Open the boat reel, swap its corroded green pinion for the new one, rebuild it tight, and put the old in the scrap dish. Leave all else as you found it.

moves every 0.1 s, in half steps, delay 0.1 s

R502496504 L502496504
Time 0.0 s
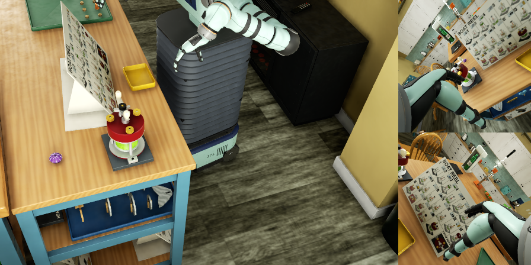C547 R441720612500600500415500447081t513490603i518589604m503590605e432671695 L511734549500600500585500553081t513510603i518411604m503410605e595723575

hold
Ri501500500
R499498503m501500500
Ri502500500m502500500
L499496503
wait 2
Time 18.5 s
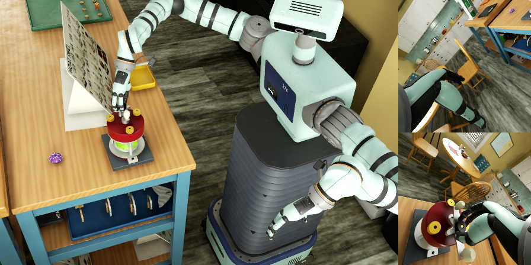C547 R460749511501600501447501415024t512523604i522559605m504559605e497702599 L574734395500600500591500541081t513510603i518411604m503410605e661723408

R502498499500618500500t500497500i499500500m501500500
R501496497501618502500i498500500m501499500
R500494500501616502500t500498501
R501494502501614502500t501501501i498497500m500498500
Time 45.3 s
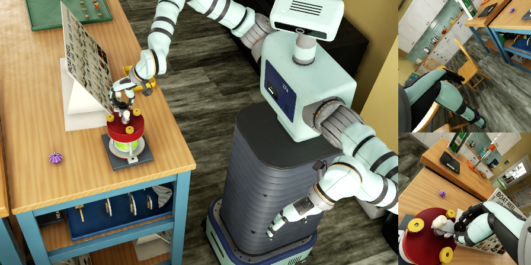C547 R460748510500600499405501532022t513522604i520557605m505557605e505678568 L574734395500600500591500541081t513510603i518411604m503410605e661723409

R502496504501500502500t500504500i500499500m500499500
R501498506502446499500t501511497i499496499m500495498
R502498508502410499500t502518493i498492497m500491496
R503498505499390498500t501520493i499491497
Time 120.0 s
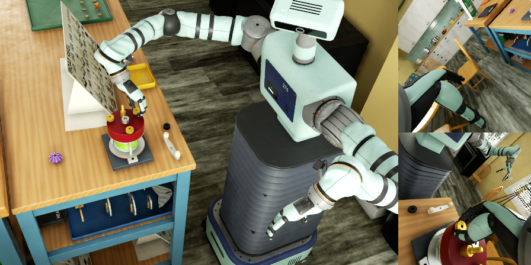C547 R470757513500600500573500431019t515524604i520556605m506557605e493718587 L574734395500600500591500541081t513510603i518411604m503410605e661723409

R502498504500592500500t500499500i500503500m500503500
R502496504500608500500t500499500i500503500
R503496505498614501500i500502500m500501500
R504496503498616501500t499500500i500498500m500498500
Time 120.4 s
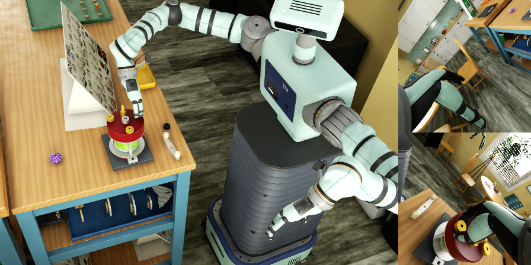C547 R470757513500600502508501400024t514523605i520559605m506559605e497713603 L574734395500600500591500541081t513510603i518411604m503410605e661723409

R504496500498606501500t498500500i500494500m500495500
R504496498498588501500m500495500
R500496500498528501500t499505499i499498499m499498499
R499498503500458500500t501513496i499496498m499496498
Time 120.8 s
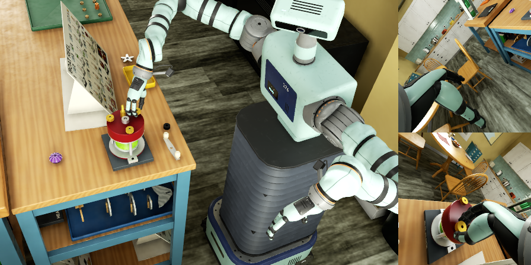C547 R471757513500600500443500418021t513522605i521555606m506556606e498706605 L574734395500600500591500541081t513510603i518411604m503410605e661723409

R498498505500412500500t502522493i498493497m499493496
R496496505500392500500t502522493i499491498m500492497
R496496502499384498500t501520493i499490497
R499496498499382498500t500518493i499488496m500492497
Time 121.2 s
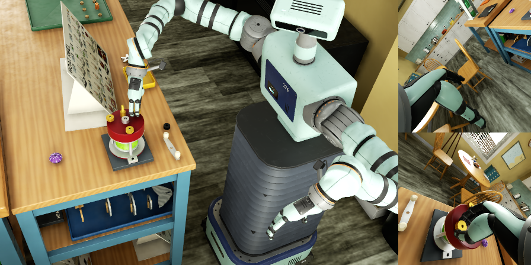C547 R470757514500600502506502400017t514527604i520556605m505555605e496715600 L574734395500600500591500541081t513510603i518411604m503410605e661723409

R501494497497392499500i498488496
R502488499497408499500
R503488501499440498500
R503492501500476500500
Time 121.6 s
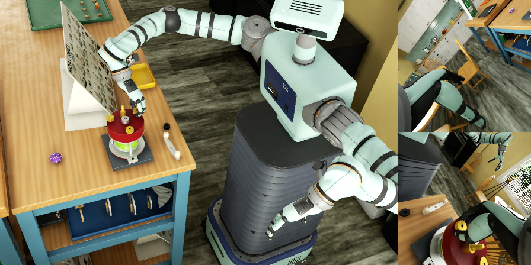C547 R470756513500600500572500431017t514526604i520556605m505555605e492718585 L574734395500600500591500541081t513510603i518411604m503410605e661723409

R501496502
Rt499514496i499491498m500494498
R502494504t499512496i499492498m500495498
R505472504
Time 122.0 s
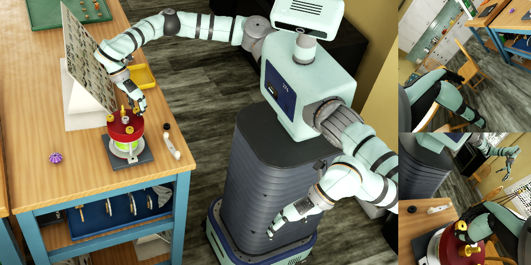C547 R470756513500600500575500434017t513526604i520555605m505555605e492718584 L574734395500600500591500541081t513510603i518411604m503410605e661723409

R510446511500502500500
R533450537500524500500
R558476569500550500500
R561524574499566498500t502515496i498492498m500493498
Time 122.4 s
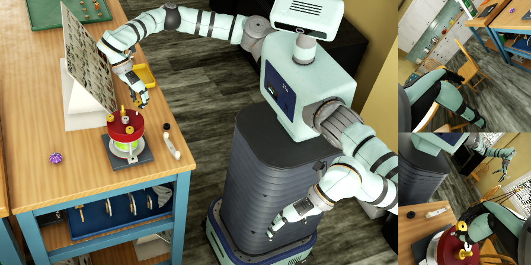C547 R475748518499600501566501425017t512526604i520555605m505556605e495713600 L574735394500600501591500541081t513510603i518411604m503410605e661723409

R548570558497574499500t502517495i498490497m500492497
R527600531499572498500t502519494m500491497
R510612511499564498500
R501608502499556498500i499489496
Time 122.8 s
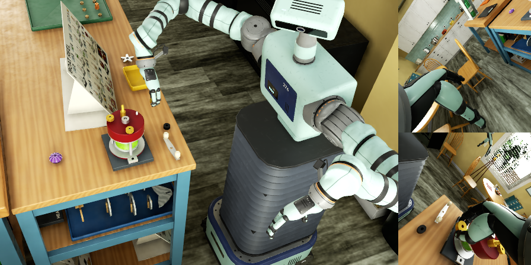C547 R483764528500600501518501402017t512526604i520555605m506556605e503718618 L574734396500600500591500541081t513510603i518411604m503410605e661723409

R502598499500550500500
R503584501498532501500
R504570503498512501500
R502556504
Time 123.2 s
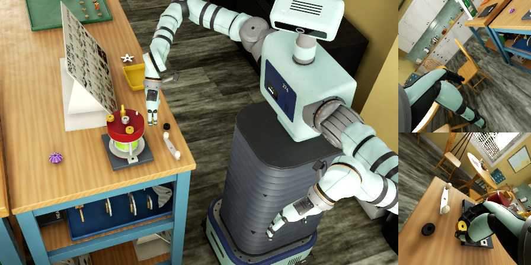C547 R483785528500600500489500401017t511526604i521555605m506555605e504725619 L574734395500600500591500541081t513510603i518411604m503410605e661723409

R501540502t504519493i498490497e496518493
R501522502t503514495i498493498m499494497
Rt503511497i498494499m499495498
R503498501500502500500t500505499i499497499m500498499
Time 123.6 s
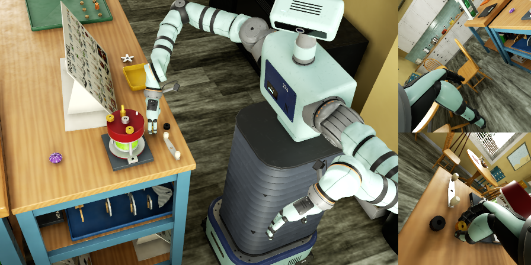C547 R483793528500600500488500401017t512526604i520555605m505555605e503728618 L574734395500600500591500541081t513510603i518411604m503410605e661723409

Rt499500500i501500500m501500501
R502498504500502500500t499499500i501500500m501501501
R501498502t499499500i501501500m500502500
Rt499498500i500502500m500502500
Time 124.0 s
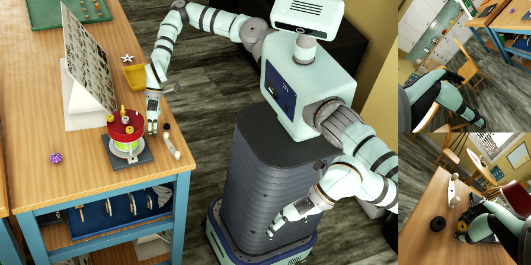C547 R483793528500600500487500401020t512523605i521556605m506557606e503728618 L574734395500600500591500541081t513510603i518411604m503410605e661723409

Rt500496500i500505500m500505500
Rt501494500i499505500
Rt501496500i499503500m500502500
hold
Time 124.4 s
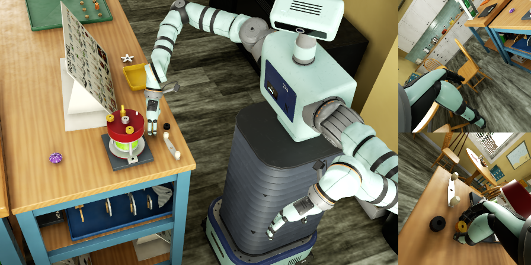C547 R483793528500600500487500401028t511520605i521560605m506560605e503728618 L574734395500600500591500541081t513510603i518411604m503410605e661723409

R502480504t501499500
R501452502
R501424502500514500500m500501500
R503402501500538500500t500499500
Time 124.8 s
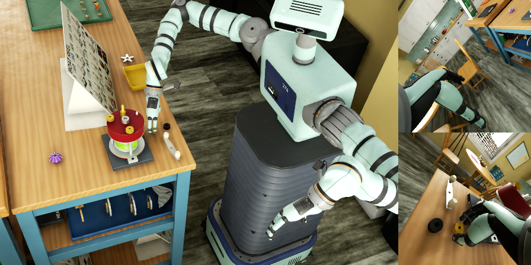C547 R483786528500600500485500401031t513518605i520561605m506561605e504723620 L574734395500600500591500541081t513510603i518411604m503410605e661723409

R503394501500562500500
R503392501500576500500
R500392500500584500500
R495396498500586500500
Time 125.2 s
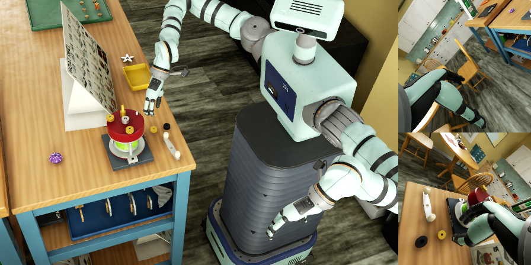C547 R484763528500600501440500420032t513517605i520561605m506562605e505710619 L574734395500600500591500541081t513510603i518411604m503410605e661723409

R486408491500586500500
R476422481500588500500
R462440470500586500500
R448458461500586500500
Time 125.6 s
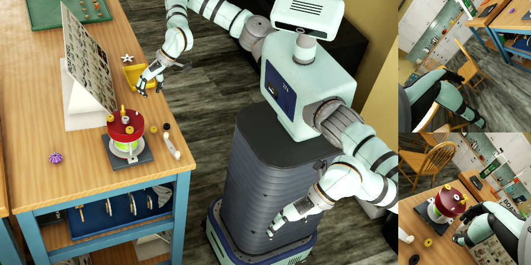C547 R479744525500600500403500474032t513517605i520561605m506562605e500698604 L574734395500600500591500541081t513510603i518411604m503410605e661723409

R435476453500586500500
R423490443500586500500
R420498442500584500500
R424500445501580502500
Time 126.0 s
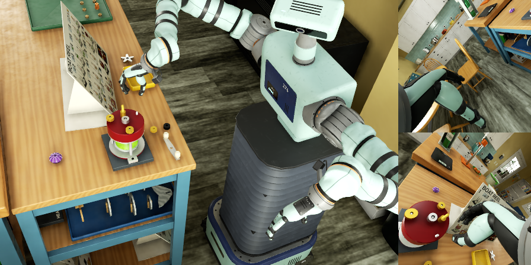C547 R463740514501600500408501538032t513517605i520561605m506562605e498690575 L574734395500600500591500541081t513510603i518411604m503410605e661723409

R436510454501566502500
R457528468499546503500
R476538483499526503500
R491538496498510501500
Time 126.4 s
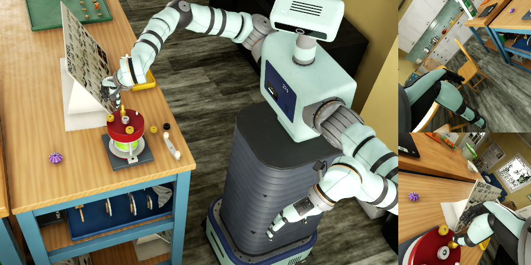C547 R451744504500600501432500574032t513517605i520561605m506562605e501695553 L574734395500600500591500541081t513510603i518411604m503410605e661723409

R499528503
hold
R504502503
R503500501
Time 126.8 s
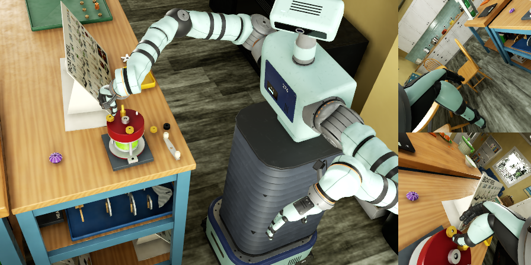C547 R450749504500600500434500575032t513517605i520561605m506562605e500697553 L574734395500600500591500541081t513510603i518411604m503410605e661723409

hold
hold
hold
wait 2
R503496505
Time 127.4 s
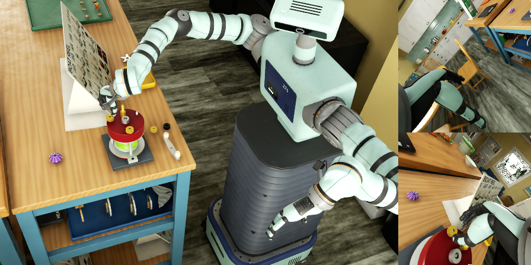C547 R450749504500600500434500575032t513517605i520561605m506562605e500697553 L574734395500600500591500541081t513510603i518411604m503410605e661723409

hold
hold
hold
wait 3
R501514506500502500500
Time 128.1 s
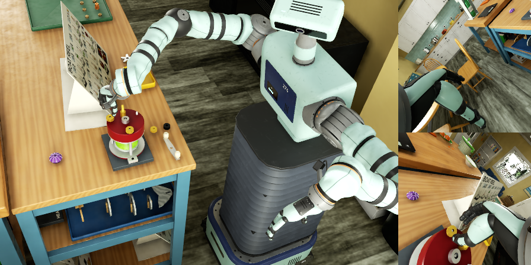C547 R450749504500600500434500575032t513517605i520561605m506562605e500697553 L574734395500600500591500541081t513510603i518411604m503410605e661723409

R501532506
R500534504
R500528504t500503500i500498500m500497500
R502518504t500506500i500496500m500494500
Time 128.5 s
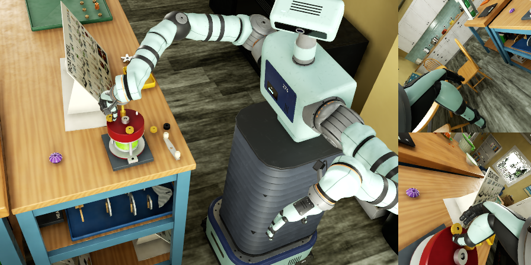C547 R450756505500600500435500576031t513517605i520561605m506561605e499701553 L574734395500600500591500541081t513510603i518411604m503410605e661723409

R504508503i500496500
R504502503t500505500i500496500m500494500
Rt500504500i500496500
Rt500504499i500499500m499498499
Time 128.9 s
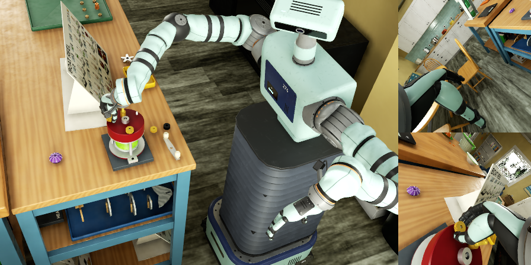C547 R450758505500600500435500576020t513523605i520556605m506555606e499701553 L574734395500600500591500541081t513510603i518411604m503410605e661723409

Rt501512496i499495498m499494497
Rt502519493i499492497m499491496
Rt502519493i499491497
R500496504500494500500t502522492i499489497m500490496
R500496504500460500500t503528487i498485495m500487494
R500496504500424500500t504531484i497484494m500486493
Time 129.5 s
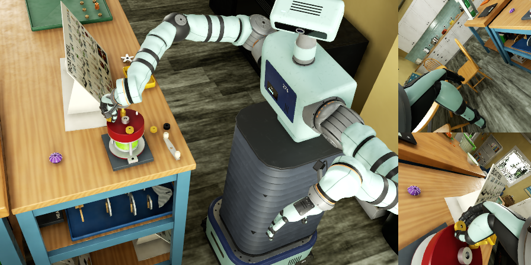C547 R450758504500600500430500571016t513526604i520555605m505553604e498701557 L574734395500600500591500541081t513510603i518411604m503410605e661723409

R500496504497400499500t505533483i497483494m499485493
R500496504497388499500i497484494
R502496504500384500500t504526489i498487496m499488495
R502496504500382500500t502518493i499490497m500493497
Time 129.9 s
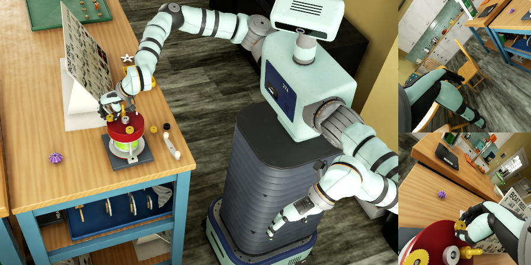C547 R450758505501600500401501513015t513526604i520555605m504552604e494705574 L574734395500600500591500541081t513510603i518411604m503410605e661723409

R501496502497382499500t500511496i500493498m501496498
R502498504497382499500t499507498i500495499m501498499
R502496504498382501500t499504499i500497499m501498499
R501496502500384500500i499495499
